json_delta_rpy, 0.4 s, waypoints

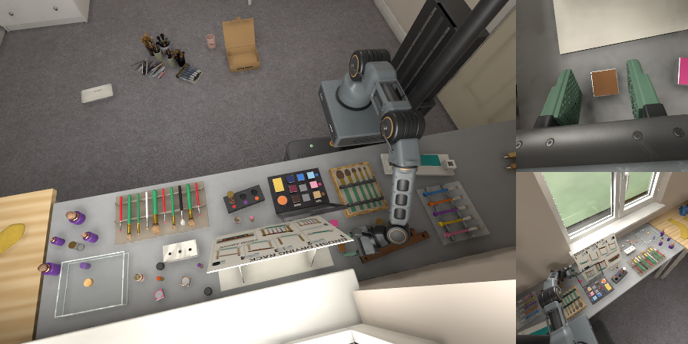R 231 592 818, 74 4 -67, 5 -100 0, 50. Base. Camera 578 717 1804, -6 -43 -90, -99 14 1

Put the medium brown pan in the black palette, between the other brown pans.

{"arm": {"position": {"x": 12.2, "y": 0.4, "z": -10.0}, "rotation": {"roll": 0.1, "pitch": 0.4, "yaw": 0.2}, "grip": 0.47}, "base": {"forward": 0.6, "left": 0.0, "turn_left": 0.0}}
